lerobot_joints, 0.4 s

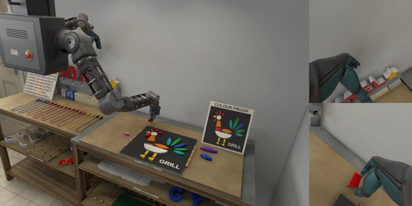R joints -10 36 9 87 49 -48 -21, 464 -494 68, 0 -1 -100, 99 11 0, 22, tips 15 20 124, 15 68 125, 7 44 67, -10 41 59. L joints 82 31 -67 110 53 -98 68, 541 61 482, 0 0 -100, -100 0 0, 96, tips 15 12 123, 21 -106 124, 4 -106 125, -13 -107 122. Torso joints 597. Base. Camera -757 -1001 737, 85 35 -38, 41 -91 7
{"right_j1.pos": -10.4, "right_j2.pos": 36.1, "right_j3.pos": 9.5, "right_j4.pos": 87.2, "right_j5.pos": 49.5, "right_j6.pos": -47.9, "right_j7.pos": -21.1, "right_grip.pos": 23, "right_thumb_x.pos": 14.8, "right_thumb_y.pos": 19.5, "right_thumb_z.pos": 124.2, "right_index_x.pos": 14.6, "right_index_y.pos": 68.4, "right_index_z.pos": 125.0, "right_middle_x.pos": 6.6, "right_middle_y.pos": 44.2, "right_middle_z.pos": 66.8, "right_ring_x.pos": -9.9, "right_ring_y.pos": 40.7, "right_ring_z.pos": 59.4, "left_j1.pos": 81.6, "left_j2.pos": 31.2, "left_j3.pos": -67.4, "left_j4.pos": 109.6, "left_j5.pos": 53.0, "left_j6.pos": -97.9, "left_j7.pos": 67.9, "left_grip.pos": 100, "left_thumb_x.pos": 15.1, "left_thumb_y.pos": 12.0, "left_thumb_z.pos": 123.1, "left_index_x.pos": 21.1, "left_index_y.pos": -105.7, "left_index_z.pos": 124.2, "left_middle_x.pos": 4.0, "left_middle_y.pos": -106.2, "left_middle_z.pos": 125.3, "left_ring_x.pos": -12.5, "left_ring_y.pos": -106.9, "left_ring_z.pos": 121.6, "t1.pos": 596.7, "forward.pos": 0.0, "left.pos": 0.0, "turn_left.pos": 0.0}

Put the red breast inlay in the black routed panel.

{"right_j1.pos": -24.6, "right_j2.pos": 14.4, "right_j3.pos": 28.3, "right_j4.pos": 106.5, "right_j5.pos": 12.5, "right_j6.pos": -54.6, "right_j7.pos": 18.0, "right_grip.pos": 7, "right_thumb_x.pos": 15.8, "right_thumb_y.pos": 34.5, "right_thumb_z.pos": 121.2, "right_index_x.pos": 16.6, "right_index_y.pos": 54.4, "right_index_z.pos": 122.0, "right_middle_x.pos": 6.6, "right_middle_y.pos": 45.2, "right_middle_z.pos": 62.9, "right_ring_x.pos": -9.9, "right_ring_y.pos": 42.5, "right_ring_z.pos": 55.5, "left_j1.pos": 81.6, "left_j2.pos": 31.2, "left_j3.pos": -67.4, "left_j4.pos": 109.6, "left_j5.pos": 52.9, "left_j6.pos": -97.9, "left_j7.pos": 68.0, "left_grip.pos": 100, "left_thumb_x.pos": 15.1, "left_thumb_y.pos": 12.0, "left_thumb_z.pos": 123.1, "left_index_x.pos": 21.1, "left_index_y.pos": -105.7, "left_index_z.pos": 124.2, "left_middle_x.pos": 4.0, "left_middle_y.pos": -106.2, "left_middle_z.pos": 125.3, "left_ring_x.pos": -12.5, "left_ring_y.pos": -106.9, "left_ring_z.pos": 121.6, "t1.pos": 597.0, "forward.pos": 0.1, "left.pos": 0.0, "turn_left.pos": 0.0}
